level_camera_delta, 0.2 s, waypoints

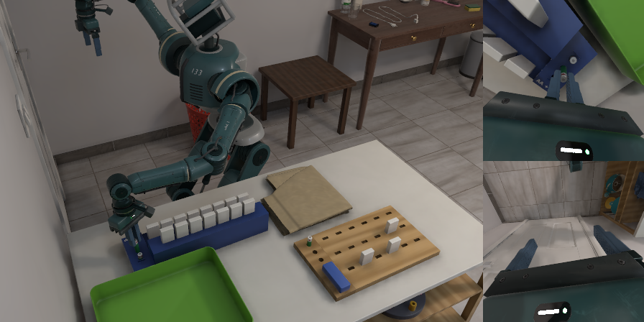R -576 724 1665, 0 100 0, 56 0 -83, 110. L -328 1051 962, 9 99 -7, -55 -1 -84, 13. Base. Camera 1141, 0 61 79, 100 0 0

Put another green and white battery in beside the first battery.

R500500500 L499502501501500501487 B499500500
